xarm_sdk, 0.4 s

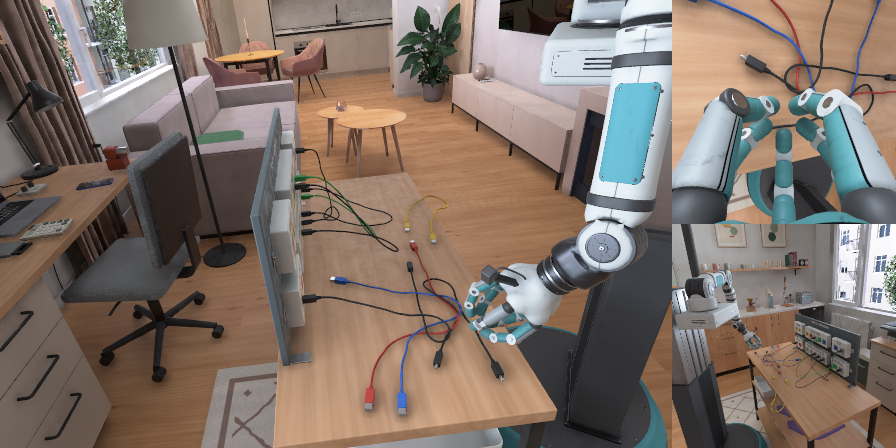R 181 498 885, 62 -2 -79, -27 -95 -19, 25, tips 0 -20 147, 20 -6 146, 12 17 146, -12 16 147, -19 -6 147. Base. Camera 108 1088 1410, 45 -75 -48, -88 -47 -9
arm.set_servo_cartesian([181.2, 498.1, 885.1, -166.5, -36.1, -23.7])
arm.set_gripper_position(132)
arm.move_thumb(0.0, -20.4, 146.7)
arm.move_index(19.8, -6.0, 146.4)
arm.move_middle(12.1, 16.6, 146.4)
arm.move_ring(-11.8, 16.0, 146.7)
arm.move_little(-19.3, -6.4, 146.7)
base.move(0.0, 0.0, 0.0)

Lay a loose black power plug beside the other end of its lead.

arm.set_servo_cartesian([196.3, 491.7, 888.8, -166.6, -36.0, 1.4])
arm.set_gripper_position(131)
arm.move_thumb(0.0, -20.2, 146.5)
arm.move_index(19.9, -6.0, 146.3)
arm.move_middle(12.1, 16.7, 146.3)
arm.move_ring(-11.8, 16.1, 146.7)
arm.move_little(-18.9, -6.5, 146.1)
